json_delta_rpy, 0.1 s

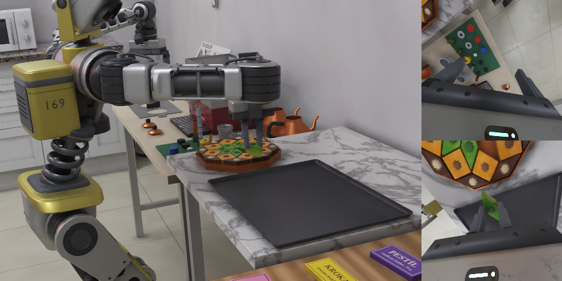R 408 -177 91, 0 0 -100, 95 -30 0, 25. L 340 301 221, 0 0 -100, -59 81 0, 110. Base. Camera -363 -1350 528, 46 84 -29, 86 -50 -7

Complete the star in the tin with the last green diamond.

{"right": {"position": {"x": 10.1, "y": 21.3, "z": -1.5}, "rotation": {"roll": 0.0, "pitch": -0.1, "yaw": 2.1}, "grip": 0.21}}
